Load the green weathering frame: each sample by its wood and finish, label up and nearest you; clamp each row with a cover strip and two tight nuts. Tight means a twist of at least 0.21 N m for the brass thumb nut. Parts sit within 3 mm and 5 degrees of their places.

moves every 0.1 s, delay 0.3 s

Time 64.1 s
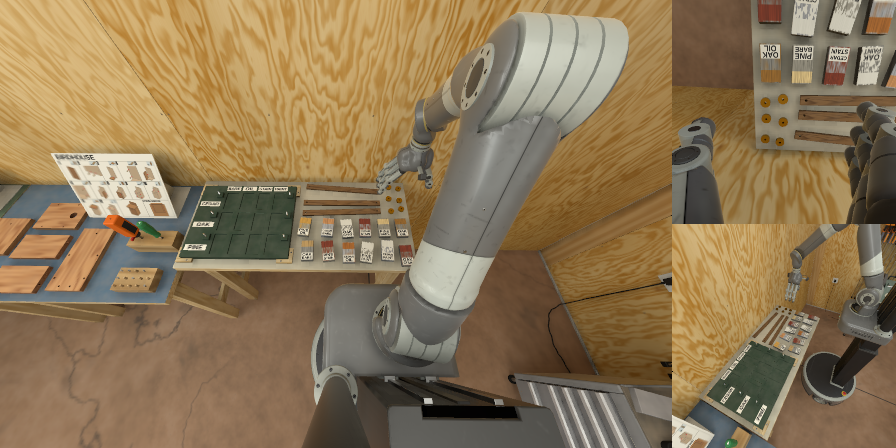C560 R565663386500600500400500503152t500408676i530590678m500590678r470590678e549533310

hold
B500500502
B500500507
B500500513
B500500520
R499500500 B500500527
B500500533
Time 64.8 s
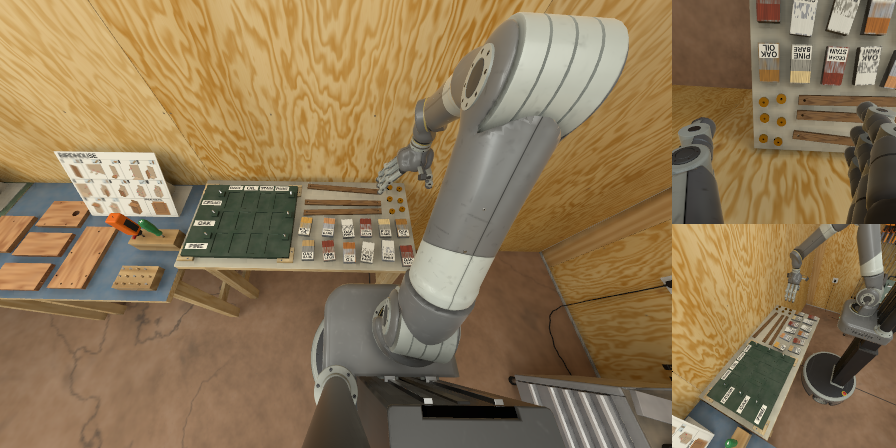C560 R565663386500600500400500503152t500408676i530590678m500590678r470590678e549533310

B500500539
B500500544
R499500500 B500500550
B500500555
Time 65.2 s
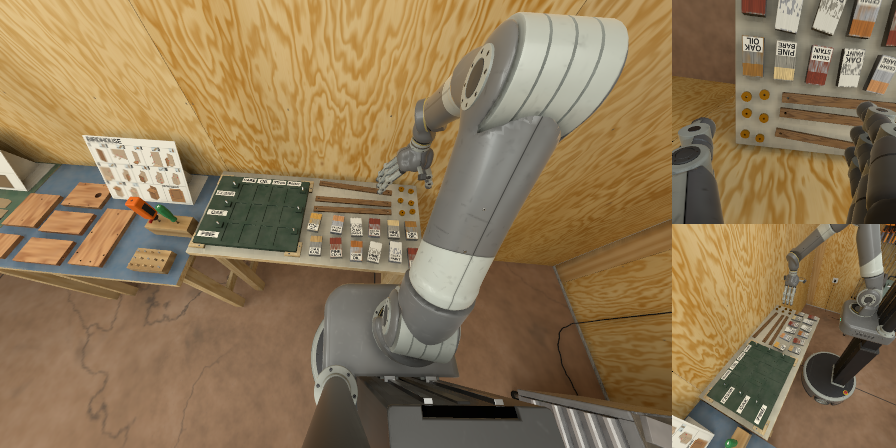C560 R565663386500600500400500503152t500408676i530590678m500590678r470590678e549533310

B500500560
B500500565
B500500569
B500500572
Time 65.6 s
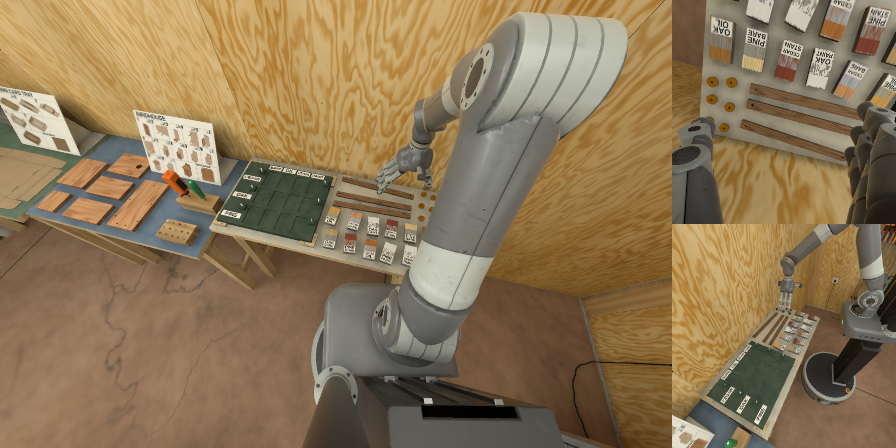C560 R565663386500600500400500503152t500408676i530590678m500590678r470590678e549533310

B500500575
B500500578
B500500580
R499499500 B500500582
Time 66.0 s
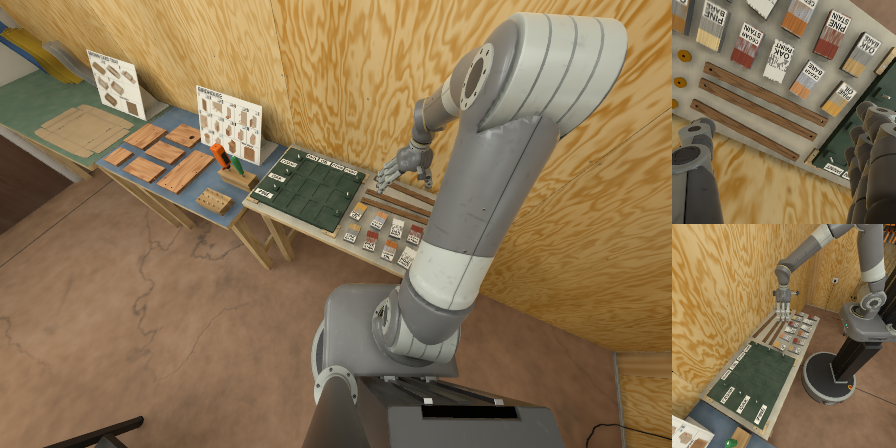C560 R565663386500600500400500503152t500408676i530590678m500590678r470590678e551533309

B500500583
B500500583
B500500583
B500500583
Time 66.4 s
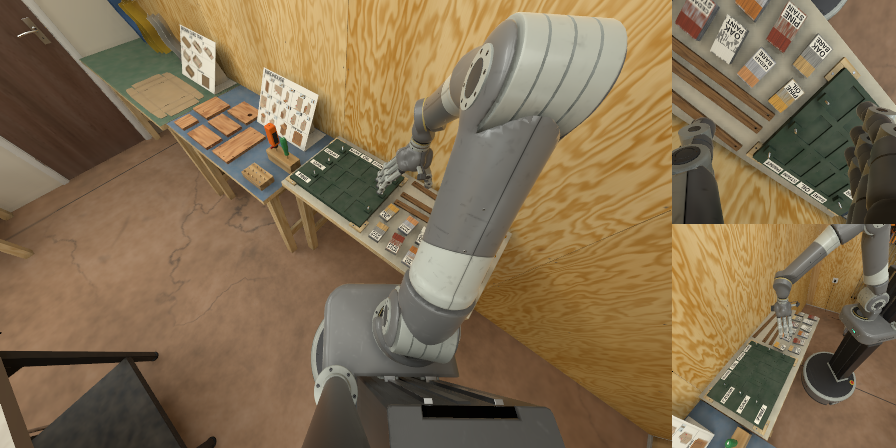C560 R564663386500600500400500503152t500408676i530590678m500590678r470590678e549533310

B500500583
B500500581
B500500579
B500500576
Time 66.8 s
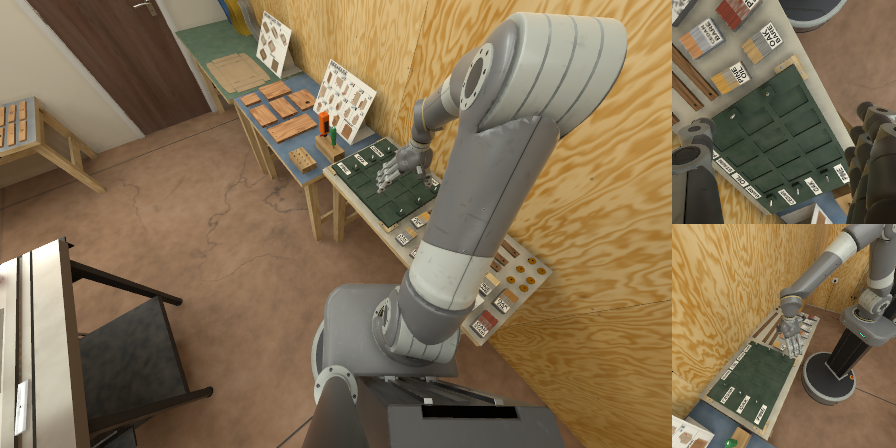C560 R564663386500600500400500503152t500408676i530590678m500590678r470590678e551533309

B500500573
B500500569
R501500500 B500500566
B500500561
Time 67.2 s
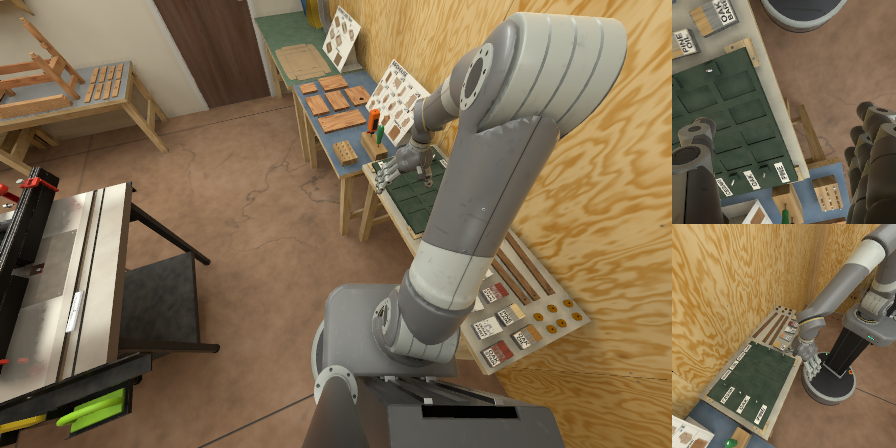C560 R564663386500600500400500503152t500408676i530590678m500590678r470590678e551533309

B500500556
B500500551
B500500546
B500500540
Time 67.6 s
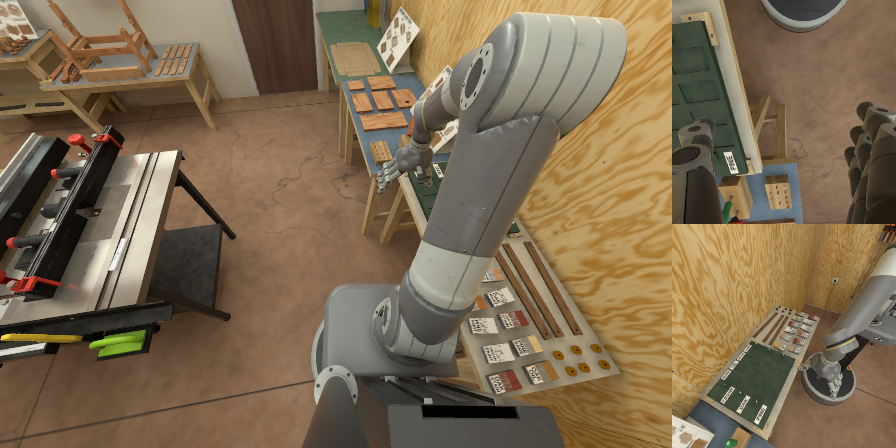C560 R565663386500600500400500503152t500408676i530590678m500590678r470590678e549533310

R501500499 B500500534
B500500528
B500500522
B500500516
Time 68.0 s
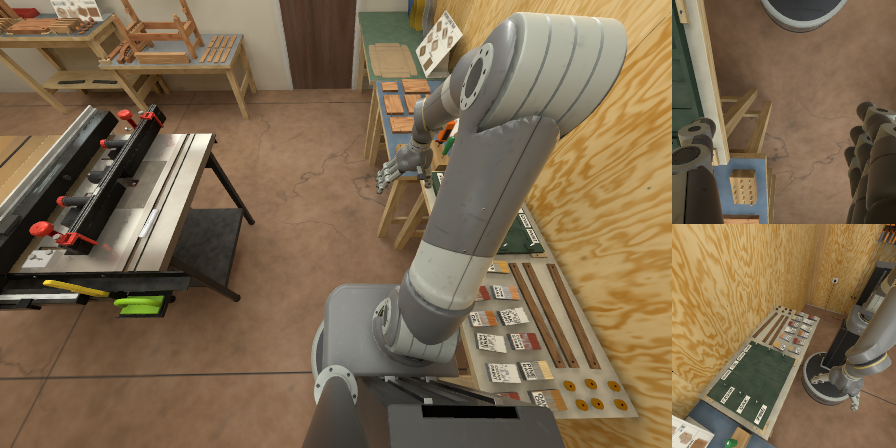C560 R565663386500600500400500503152t500408676i530590678m500590678r470590678e550533309

R501500500 B500500509
B502500503
B509500500
B521500499
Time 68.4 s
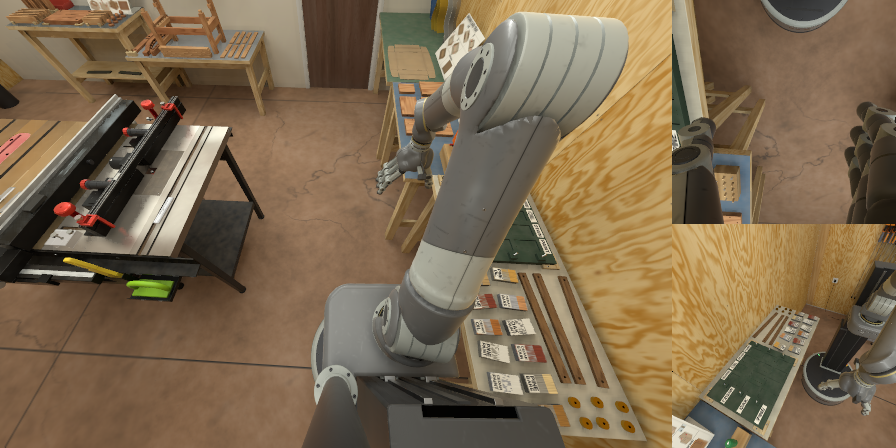C560 R565663386500600500400500503152t500408676i530590678m500590678r470590678e549533310

B534500499
B544500499
B552500500
B558500500
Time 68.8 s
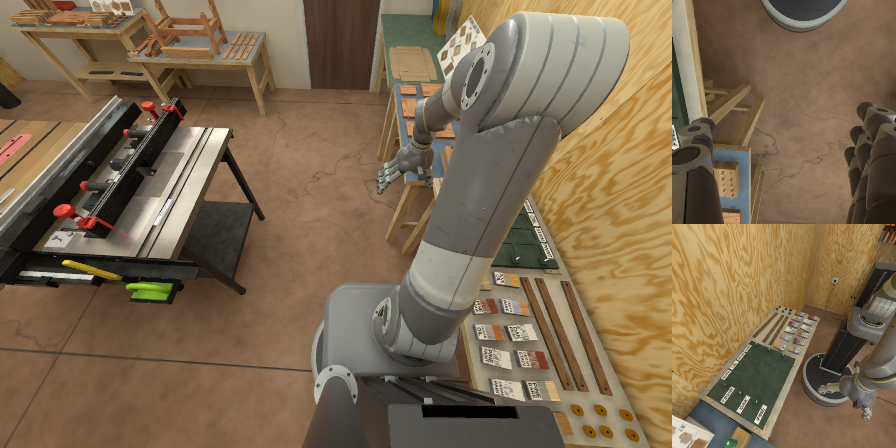C560 R565663386500600500400500503152t500408676i530590678m500590678r470590678e549533310

B563500500
B564500500
B562500500
B557500500
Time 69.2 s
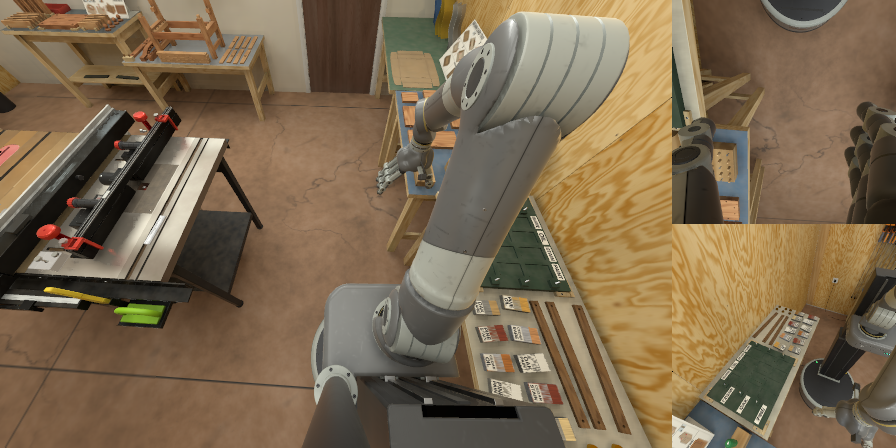C560 R565663386500600500400500503152t500408676i530590678m500590678r470590678e549533306

B551500500
B542500500
B531500500
B519500500
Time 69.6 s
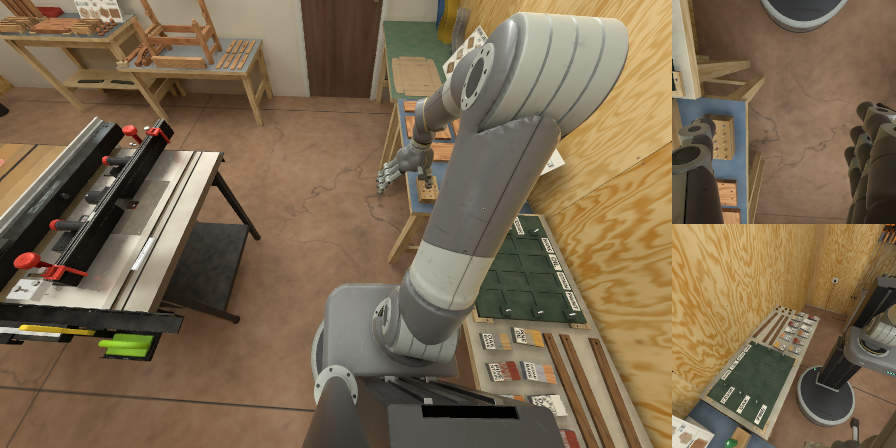C560 R565663386500600500400500503152t500408676i530590678m500590678r470590678e549533309

hold
B501500496
B499500490
B500500483
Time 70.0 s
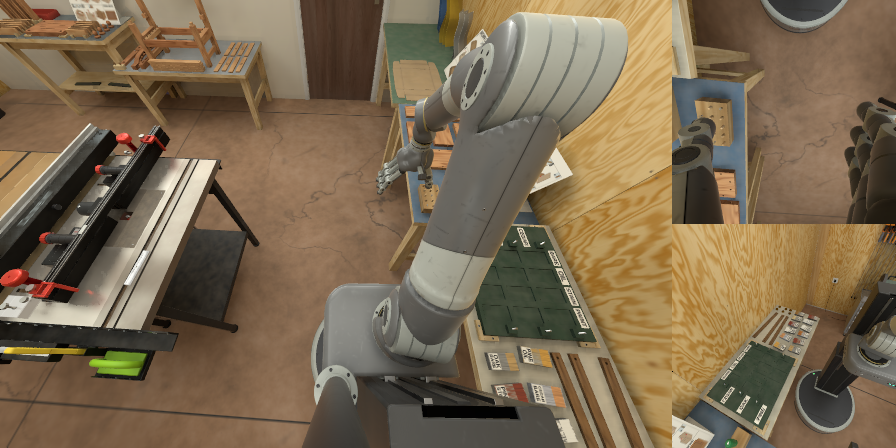C560 R565663386500600500400500503152t500408676i530590678m500590678r470590678e549533309

B500500476
R501500500 B500500470
B500500464
B500500458
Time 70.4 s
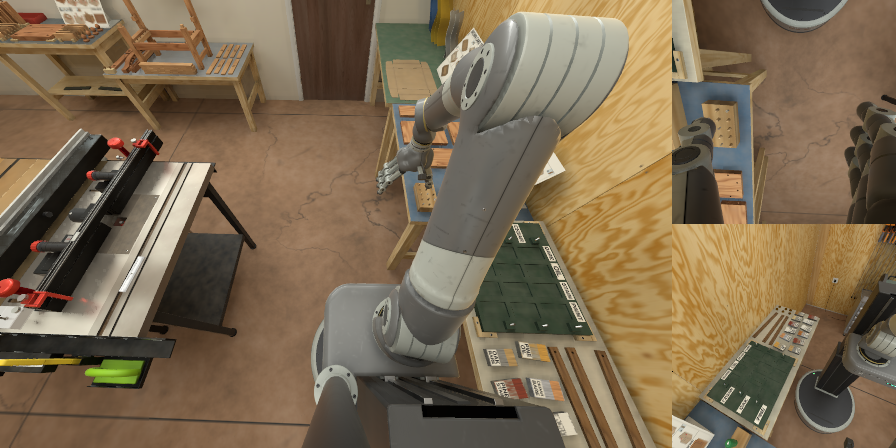C560 R565663386500600500400500502152t500408676i530590678m500590678r470590678e548533310

R501500500 B500500452
B500500446
B500500442
B500500437
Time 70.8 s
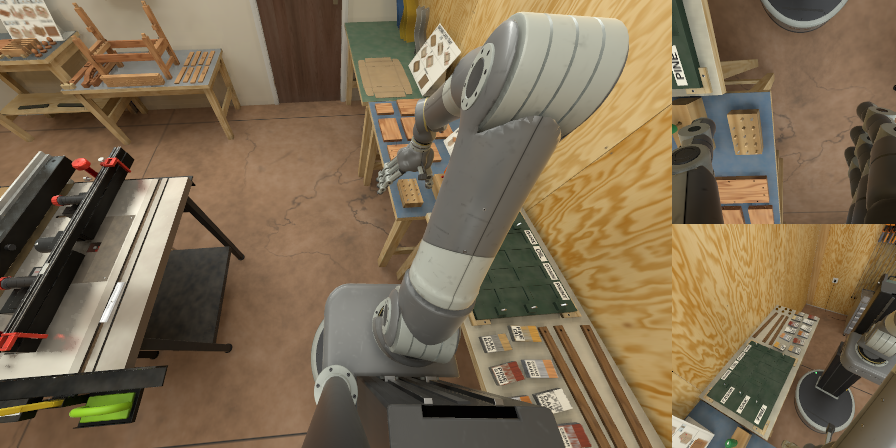C560 R565663386500600500400500503152t500408676i530590678m500590678r470590678e548533310

B500500433
R501500500 B500500429
B500500426
B500500423
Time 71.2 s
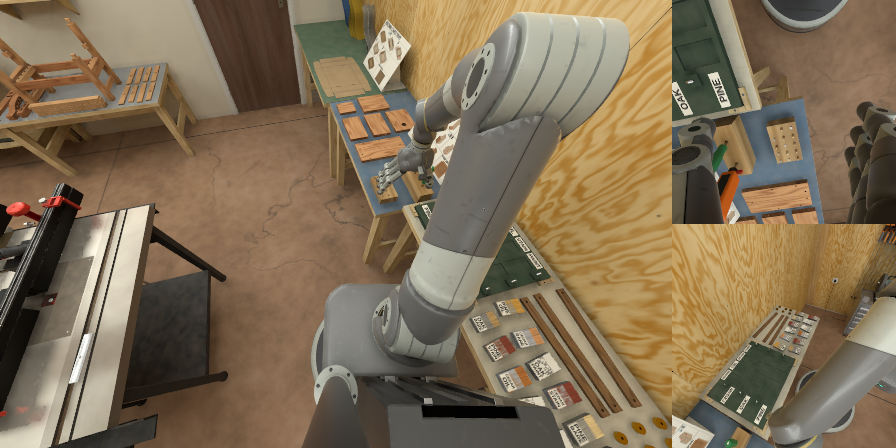C560 R565663386500600500400500503152t500408676i530590678m500590678r470590678e549533309

B500500420
B500500419
B500500418
B500500417
